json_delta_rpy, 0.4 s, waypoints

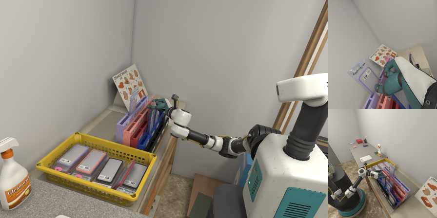R 517 -501 1125, 95 -12 -27, -8 -99 13, 40, tips 17 20 125, 21 42 63, 2 108 125, -10 38 59, -21 38 54. Base. Camera 339 554 1650, 9 -89 -45, -98 -16 13

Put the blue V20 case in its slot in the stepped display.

{"arm": {"position": {"x": -6.5, "y": 0.4, "z": -9.6}, "grip": 0.27, "thumb": {"thumb_x": -0.4, "thumb_y": 8.4, "thumb_z": -0.9}, "index": {"index_x": 0.0, "index_y": 0.5, "index_z": -0.1}, "middle": {"middle_x": 0.3, "middle_y": -9.6, "middle_z": 1.5}, "ring": {"ring_x": 0.1, "ring_y": 0.3, "ring_z": 0.4}, "little": {"little_x": 0.8, "little_y": -0.2, "little_z": 0.2}}, "base": {"forward": 0.0, "left": 0.2, "turn_left": 0.0}}
